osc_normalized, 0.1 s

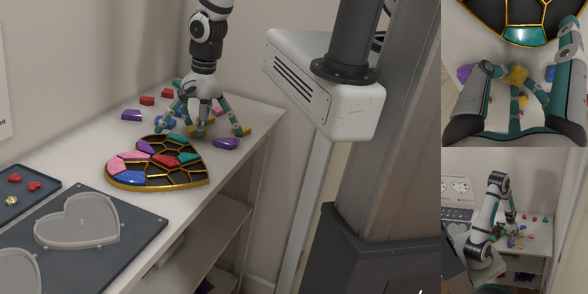R 414 252 27, 0 0 -100, 100 -7 0, 33, tips 0 -24 146, 100 -32 139, 16 21 146, -14 19 147, -101 -33 139. Base. Camera -563 519 535, 83 -29 -48, -26 -96 12

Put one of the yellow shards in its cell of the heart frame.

[-0.034, 0.034, 0.061, -0.001, 0.001, 0.067, 0.77, 0.000, 0.000, 0.000, -0.011, 0.003, 0.009, 0.000, 0.000, 0.000, 0.000, 0.000, 0.000, 0.016, 0.004, 0.009, 0.000, 0.000, 0.000]
